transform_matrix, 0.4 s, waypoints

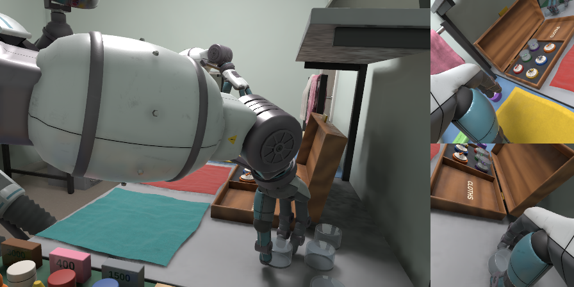R 752 -354 807, 0 0 -100, 65 76 0, 42, tips 21 25 153, 30 87 155, 6 89 155. L 678 376 967, 0 0 -100, -77 64 0, 119, tips 22 14 152, 30 -130 154, 6 -130 154. Camera 648 -844 1096, -3 98 -22, 100 5 6
right matrix: -0.756 0.655 -0.002 0.752 0.655 0.756 0.001 -0.354 0.002 -0.001 -1.000 0.807; gripper: 0.042; thumb: 0.021 0.025 0.153; index: 0.030 0.087 0.155; middle: 0.006 0.089 0.155
left matrix: -0.641 -0.767 0.003 0.678 -0.767 0.641 0.002 0.376 -0.004 -0.001 -1.000 0.967; gripper: 0.119; thumb: 0.022 0.014 0.152; index: 0.030 -0.130 0.154; middle: 0.006 -0.130 0.154

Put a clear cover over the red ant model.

right matrix: -0.756 0.655 -0.002 0.752 0.655 0.756 0.001 -0.354 0.002 -0.001 -1.000 0.811; gripper: 0.028; thumb: 0.022 0.034 0.152; index: 0.029 0.081 0.154; middle: 0.006 0.086 0.154
